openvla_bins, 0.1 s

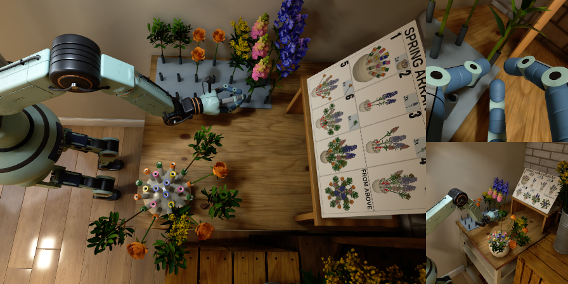R 97 -163 974, 94 -24 26, 31 90 -29, 18, tips 0 -17 147, 15 8 147, -14 8 146. Base. Camera 955, 4 -32 -95

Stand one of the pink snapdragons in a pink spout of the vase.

130 128 128 129 127 129 31 128 128 128 128 128 128 128 128 128 128 128 128
